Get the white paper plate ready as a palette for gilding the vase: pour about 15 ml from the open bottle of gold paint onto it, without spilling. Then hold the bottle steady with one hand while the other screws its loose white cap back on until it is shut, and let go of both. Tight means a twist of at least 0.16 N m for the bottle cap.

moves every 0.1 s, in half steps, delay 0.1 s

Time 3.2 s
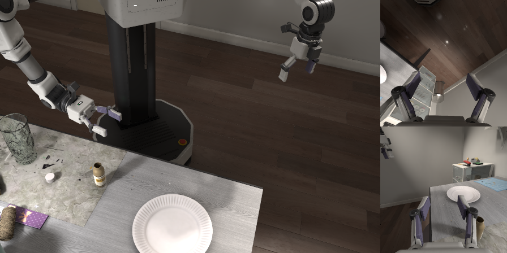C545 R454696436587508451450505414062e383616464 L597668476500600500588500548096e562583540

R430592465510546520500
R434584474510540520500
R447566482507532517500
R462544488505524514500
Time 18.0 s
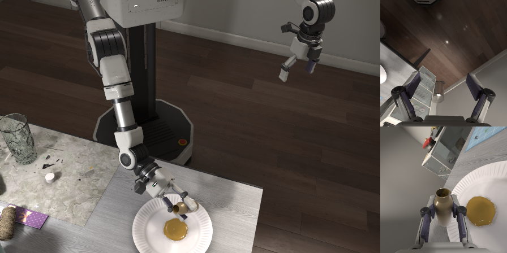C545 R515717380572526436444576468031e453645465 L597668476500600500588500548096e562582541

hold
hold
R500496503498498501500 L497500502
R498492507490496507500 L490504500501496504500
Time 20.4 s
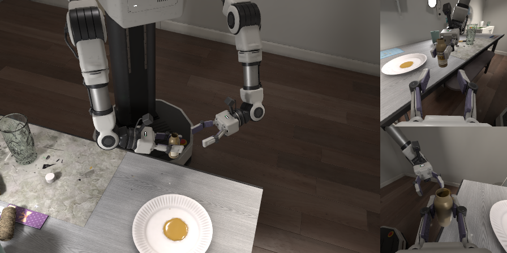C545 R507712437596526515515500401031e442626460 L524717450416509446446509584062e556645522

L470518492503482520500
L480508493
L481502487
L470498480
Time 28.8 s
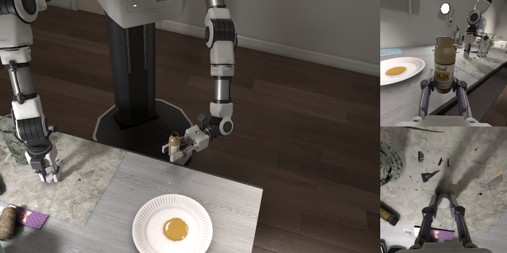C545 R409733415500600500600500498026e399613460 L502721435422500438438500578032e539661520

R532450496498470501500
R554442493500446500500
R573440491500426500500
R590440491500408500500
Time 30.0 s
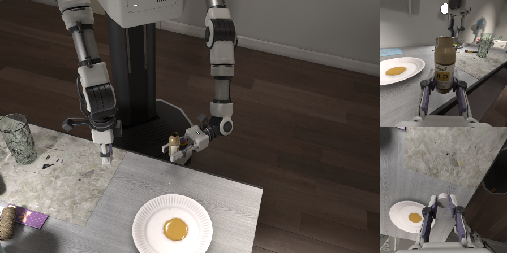C545 R459702415499600499484501599026e434593468 L502721435422500438438500578032e539660520

R603458536502394499500
R601462543502394499500
R600464546502394499500
R598466550502394499500
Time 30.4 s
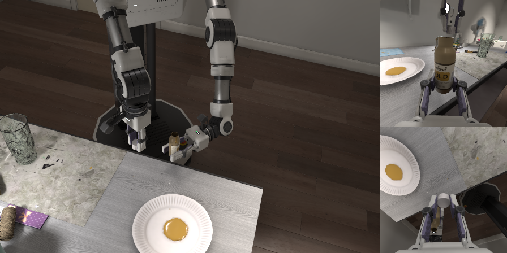C545 R480695422499600499420500561026e450589475 L502721435422500438438500578032e539660520

R593472553502396499500
R583482553502404499500
R574492550503414498500
R556506539503436498500
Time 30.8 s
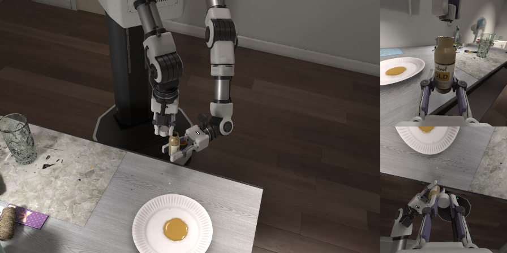C545 R498690432499600499400499494026e464586485 L502721435422500438438500578032e539661520

R537518527502458499500
R518524514500480497500
R505524506500492497500
R500516503
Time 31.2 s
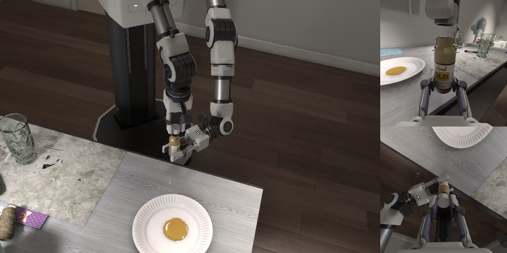C545 R505694437500600500405500468026e471589489 L502721435422500438438500578032e539660520

R498508501
hold
hold
hold
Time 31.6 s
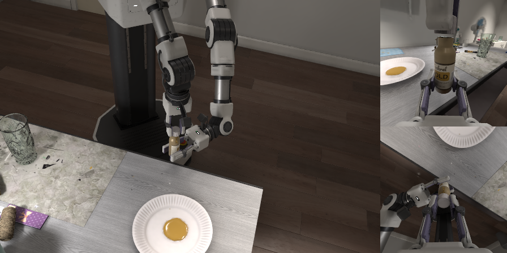C545 R505696437500600500405500467026e471590488 L502721435422500438438500578032e539660520

R498500504
hold
R498502504
R498502504
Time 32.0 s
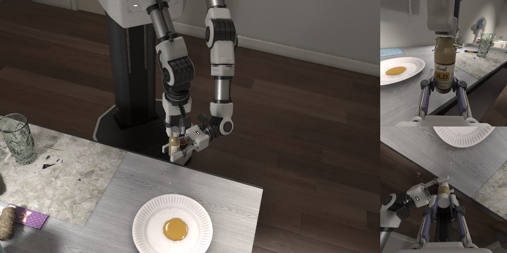C545 R504696437500600500405500468026e471590488 L502721435422500438438500578032e539660520

R498506504
R500510503
R500514503
R500516503
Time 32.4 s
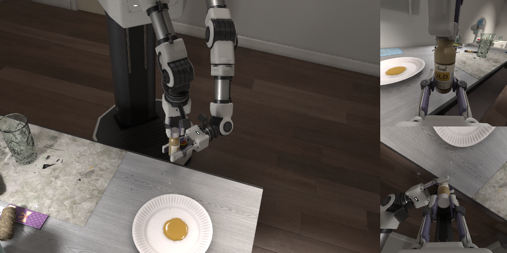C545 R504698437500600500405500468026e471591488 L502721435422500438438500578032e539661520

hold
hold
R500500503
hold
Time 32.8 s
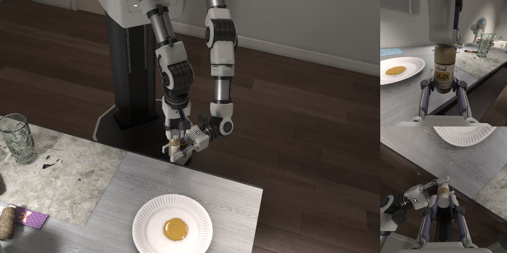C545 R504699437500600500405500468026e472592487 L502721435422500438438500578032e539661521

hold
R500500503500544500500
R500500503500586500500
R500500503500608500500
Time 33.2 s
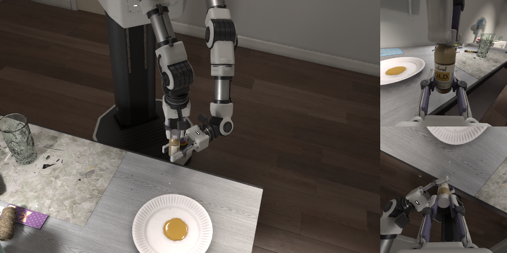C545 R504699437500600500401500486026e472592487 L502721435422500438438500578032e539661521

R500500503500610500500
R500502503500612500500
R500502503500612500500
R500500503500612500500
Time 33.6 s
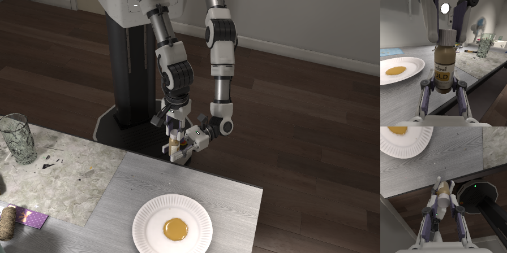C545 R504699437500600500420500559026e472592487 L502721435422500438438500578032e539661521

R500500503500610500500
R500500503500610500500
R500500503500612500500
R500500503500610500500
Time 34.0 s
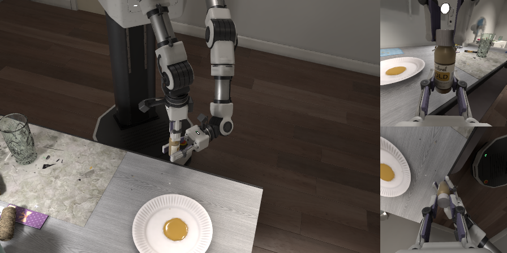C545 R504699437500600500484500599026e472592487 L502721435422500438438500578032e539661521

R500500503500610500500
R500500503500610500500
R500500503500612500500
R500500503500612500500
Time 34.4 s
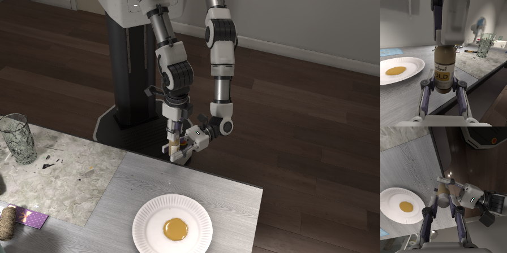C545 R504699437500600500558500581026e472592487 L502721435422500438438500578032e539661521

R500500503500612500500
R500500503500612500500
R500500503500610500500
R500498503500610500500
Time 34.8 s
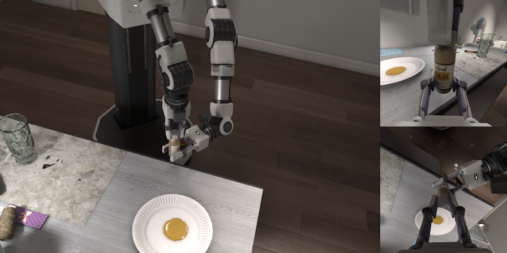C545 R504699437500600500599500516026e472592487 L502721435422500438438500578032e539661521

R500498503500610500500
R500498503498610501500
R500500503498608501500
R500498503500610500500
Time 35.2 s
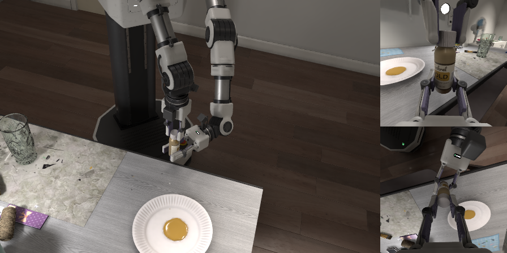C545 R504699437500600500582500442026e472592487 L502721435422500438438500578032e539661520

R500498503500610500500
R500498503500610500500
R500498503498608501500
R500498503498608501500
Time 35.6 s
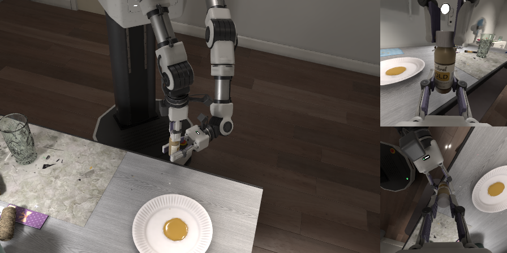C545 R504700437500600500517500402026e472592487 L502721435422500438438500578032e539661520

R500498503500608500500
R500498503500610500500
R500498503498602501500
R500498503498566501500
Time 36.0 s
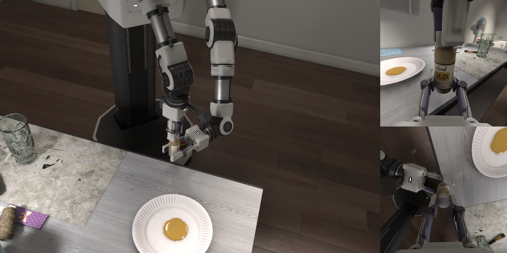C545 R504700437500600500444500417026e472593487 L502721435422500438438500578032e539660520

R500498503500528500511
hold
hold
hold
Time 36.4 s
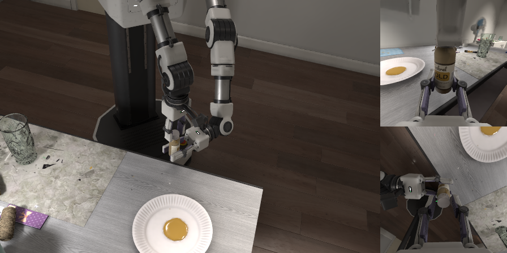C545 R504700437500600500428500431037e472593487 L502721435422500438438500578032e539661520

R500498503500492500500
R500498503500458500500
R500498503500420500500
R500498503500400500500
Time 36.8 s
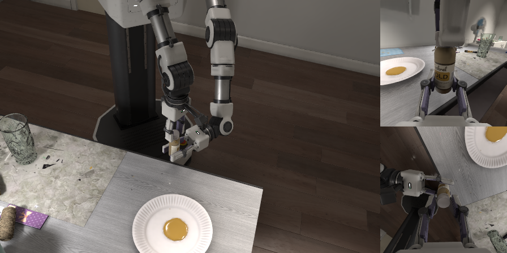C545 R504700437500600500442500418037e472593487 L502721435422500438438500578032e539660520

R500498503500394500500
R500498503500394500500
R500498503500400500500
R500498503500436500500
